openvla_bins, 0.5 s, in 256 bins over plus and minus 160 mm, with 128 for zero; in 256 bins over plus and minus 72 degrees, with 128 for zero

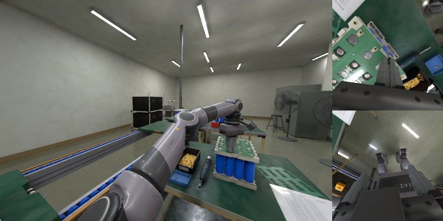R 263 47 16, 0 99 11, 30 10 -95, 94. L 311 186 539, 0 99 10, -98 2 -20, 4. Camera 407, 0 -99 -11

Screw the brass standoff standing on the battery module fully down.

128 128 128 128 128 128 255 128 128 128 127 219 138 1
